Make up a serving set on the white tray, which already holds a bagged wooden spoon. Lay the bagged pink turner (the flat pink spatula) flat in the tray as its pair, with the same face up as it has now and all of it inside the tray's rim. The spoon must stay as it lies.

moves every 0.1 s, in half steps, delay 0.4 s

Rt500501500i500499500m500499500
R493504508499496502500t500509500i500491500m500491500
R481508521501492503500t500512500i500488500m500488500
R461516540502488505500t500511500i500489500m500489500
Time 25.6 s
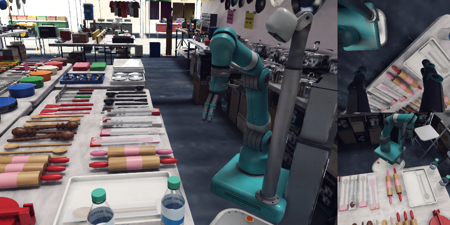C521 R539574455500600500440500420106t500437622i510562623m490562623e581552492

R441524558502484507500t500505501i500499500m500499500
R429530571502482507500t500513502i500491502m500491502
R424534578502482507500t500499499i500498499m500498499
R424536578503480510500t500499498i500498499m500498499
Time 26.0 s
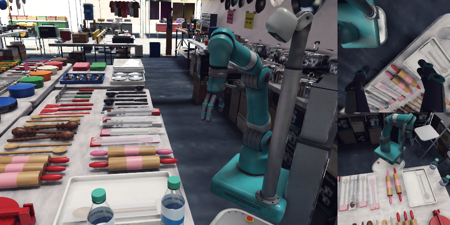C521 R535576459498600500444499417089t500447623i510551624m490551624e581552495

R424536580503478510500t500497499i500501499m500501499
R424536578503476510500t500516500i500489500m500489500
R422538577505474510500t500501500i500499500m500499500
R422540577504474512500i500502499m500502499
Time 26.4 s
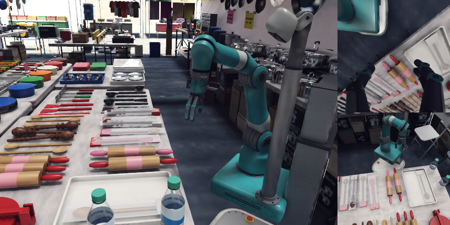C521 R520583474493600500456497410082t500451623i510547624m490547624e579551500

R422542577504476512500i500506499m500506499
R424542578504476512500
R425544576505474510500
R425546576503474510500
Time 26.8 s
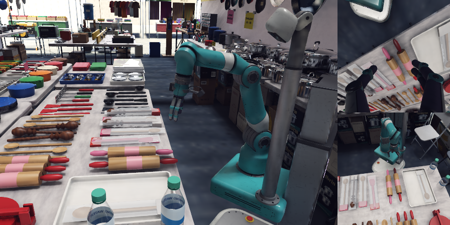C521 R502592492485599500475496403078t500454623i510546623m490546623e574553503

R425548576503476510500
R426550574502478512500
R427554572502478512500
R429558571503480510500
